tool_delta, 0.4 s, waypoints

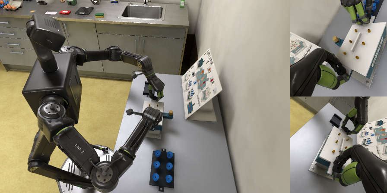R 38 818 622, -1 100 -1, 24 1 97, 18, tips 15 29 124, 24 62 126, 6 64 125, -10 40 61, -21 40 55. L 67 820 828, 0 100 1, -74 -1 68, 21, tips 27 -29 124, 21 -70 126, 5 -60 123, -10 -40 61, -21 -40 55. Base. Camera 938, 1 70 71, 100 -1 0

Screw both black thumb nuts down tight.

R498500502499500583486t502521493i498489497m500489496r500500496l500500498 L504499502500500586479t489481494i501518495m501504498r500499497l500500497 B500500500
